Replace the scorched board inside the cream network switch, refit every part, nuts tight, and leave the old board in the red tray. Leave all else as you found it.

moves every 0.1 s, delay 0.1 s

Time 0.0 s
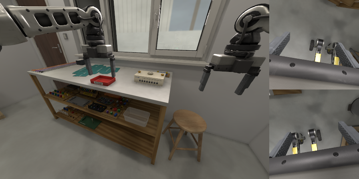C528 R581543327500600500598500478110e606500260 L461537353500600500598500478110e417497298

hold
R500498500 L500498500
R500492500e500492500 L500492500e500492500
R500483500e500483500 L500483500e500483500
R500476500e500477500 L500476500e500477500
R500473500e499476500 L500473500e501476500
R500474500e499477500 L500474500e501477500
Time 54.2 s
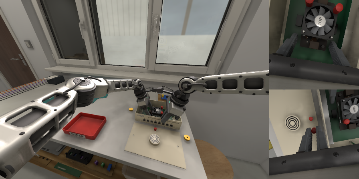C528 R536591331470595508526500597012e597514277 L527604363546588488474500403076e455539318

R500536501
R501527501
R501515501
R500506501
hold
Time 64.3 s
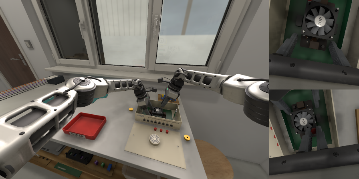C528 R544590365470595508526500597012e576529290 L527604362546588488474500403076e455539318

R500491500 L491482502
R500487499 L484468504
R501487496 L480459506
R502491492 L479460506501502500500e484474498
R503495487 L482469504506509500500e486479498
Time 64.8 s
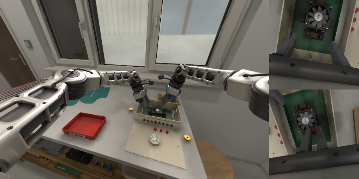C528 R544584363470595508526500597012e578525289 L519589364545588488473501404075e447529317

R502498483 L486482502512520499460
R503499479 L491493501519532499460
R504500476 L495497501524542500464
R505500473 L497499501527547501500
R505501472 L497500502527549501500
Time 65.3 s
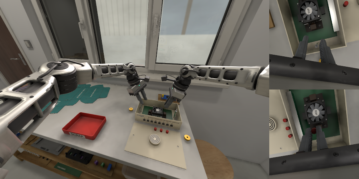C528 R546583351470595509526499597012e591518282 L514583365540592494424529442028e442526316

R504501472 L496500501526549502500
R503500472 L496500501525549503500
R504500473 L496499501524550504500
R504500473 L496500501524550505500
R504500475 L496500501523550506500
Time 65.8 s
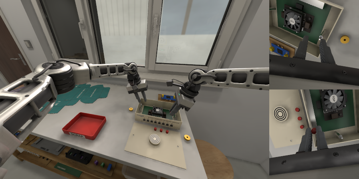C528 R548584337470595509526499597012e602513273 L512583366533594504412529538028e440526316

R504501478 L496500501522550507500e497496499
R503504481e509493489 L496500500521551509500e498496498
R503507484500500499500e507495491 L496500500520551510500e498497499
R502511489e505500495 L496500500519551510500e498498499
R501516493 L496500501518551511500
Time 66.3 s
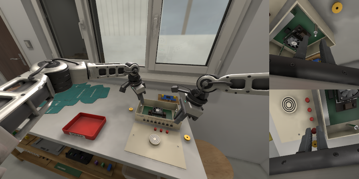C528 R550586327471595509526499597012e607511267 L510583366525596514480491598028e438524316

R500520497 L496500501518551512500
R500522499 L496500501517551513500
R500523500 L495500501516551515500
R500523500 L496499501515551516500
R500522500 L496499500515550517500
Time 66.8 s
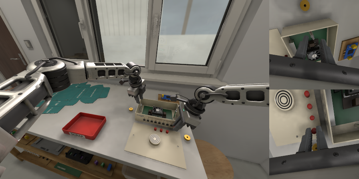C528 R550598326471595508526499597012e607516270 L508583366517596523570472566028e437523315

R500520500 L496500500514550518500e500494499
R500515500 L495500501512550519500e501493499
R500510500 L496499501511548518500e501493499
R500505501 L497500500508537515500e500496499
R500503500 L498499500505525511500
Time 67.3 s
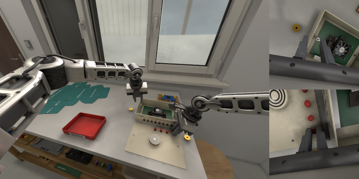C528 R550605326471595508526499597012e606519272 L506583366510594532599494486028e437521315

L499500500502513506500
hold
hold
R500500500
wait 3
R500500500500500500511
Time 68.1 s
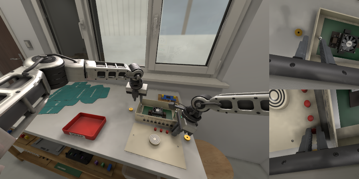C528 R550605326471595509526499597012e606519272 L505583366509594533597500474028e438521315

hold
hold
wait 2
R500494500
R500486500
R500473500
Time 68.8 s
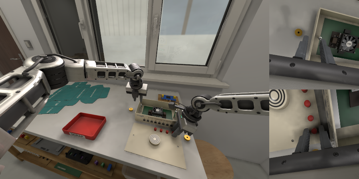C528 R550603326471595509526499597023e606518271 L505583366509594533597500474028e438521315

R500463501
R497465509
R492474519500500500540
R487486531499500500540
R483495541500500501540
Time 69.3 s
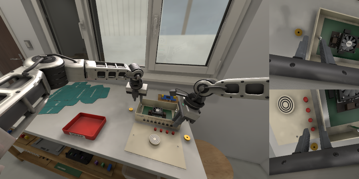C528 R548588332471595509526499597043e602514273 L505583366509594533597500474028e438521315

R481500546500500501513
R481501548
R482501544
R485502537
R491506524
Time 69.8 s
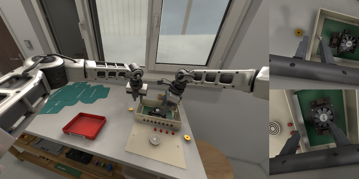C528 R538588355470595508526500597072e582523287 L505583366509594533597500474028e438521315

R495511513
R499510505
hold
hold
hold
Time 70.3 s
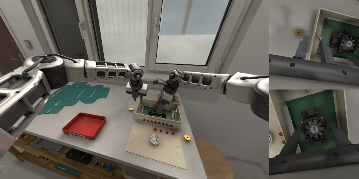C528 R536591360470595508526500597072e578526289 L505583366509594533597500474028e438521315

hold
hold
R500499500
R500498499
hold
R500500500
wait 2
R500504500
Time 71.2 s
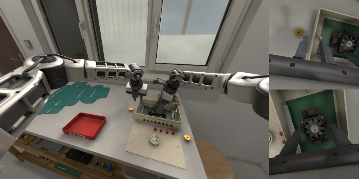C528 R536591360470595508526500597072e578526289 L505583366509594533597500474028e438521315

R500509500
R500517500
R500522500
R500522500499499500500
R500517500
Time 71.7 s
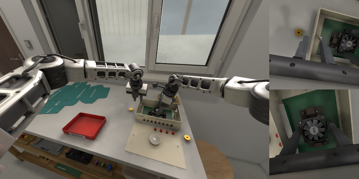C528 R536598360470595508526500597072e577531290 L505583366509594533597500474028e438521315

R500511500
R500506500
hold
hold
R500500500500500500475
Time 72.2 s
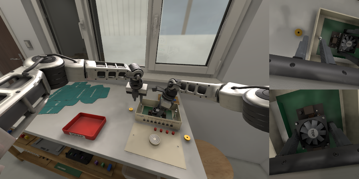C528 R536603360470595507525500597072e577533290 L505583366509594533597500474028e438521315

hold
hold
hold
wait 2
R500491500
R501480500
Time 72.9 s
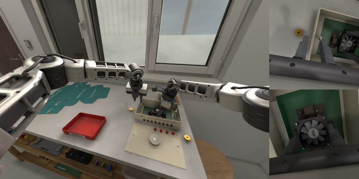C528 R536602360470595507525500597059e577532290 L505583366509594533597500474028e438521315

R501467500
R501462498
R503467489
R506477477
R511489464
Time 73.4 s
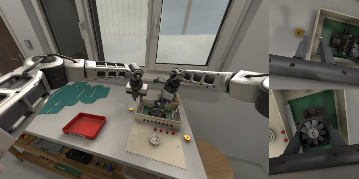C528 R537586357470595508525500597059e583521286 L505583366509594533597500474028e438521315

R513496455e540477473 L502500499
R514500450e538479470 L509500498
R515500449 L519500496
R514501452 L533500493
R512502459 L542501491
